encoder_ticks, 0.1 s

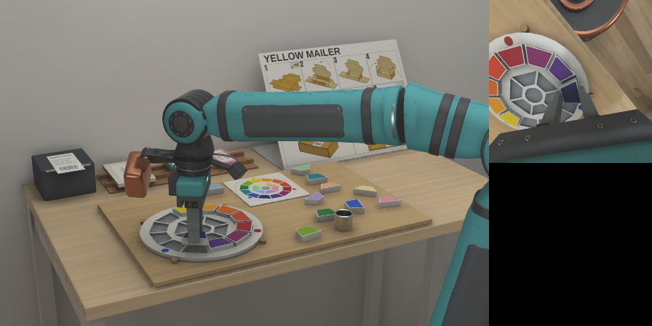R joints -63 -16 113 0 83 -17, 258 381 57, 0 0 -100, -99 17 0, 31. Camera -981 401 667, 93 -8 -36, -9 -100 0
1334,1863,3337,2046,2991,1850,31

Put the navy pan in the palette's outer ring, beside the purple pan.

1334,1864,3339,2046,2988,1851,0
